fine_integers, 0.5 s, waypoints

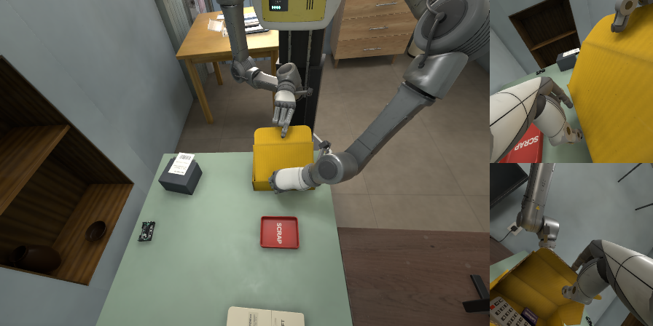R 483 57 181, 72 -1 -69, 68 19 71, 14, tips 15 29 134, 17 72 135, 7 47 81, -11 44 71. L 604 86 60, -23 -16 -96, -31 95 -8, 31, tips 13 -18 134, 16 -84 136, 7 -47 80, -11 -44 71. Base. Camera 988 182 715, -53 -31 -79, -33 93 -14
48292,5701,18080,15495,18740,6480,1423,1505,2911,13396,1657,7216,13499,659,4692,8062,-1084,4354,7121,60376,8599,6001,4362,-28519,1814,3118,1327,-1812,13384,1618,-8360,13588,686,-4740,7995,-1079,-4364,7104,0,0,0

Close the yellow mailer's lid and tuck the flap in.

48446,5679,14137,15914,19472,5539,1455,1533,2884,13401,1635,7252,13499,649,4680,8041,-1083,4362,7079,60326,8574,6080,4361,-28522,1814,3082,1315,-1872,13403,1613,-8354,13589,686,-4742,7928,-1078,-4363,7112,-5,0,2
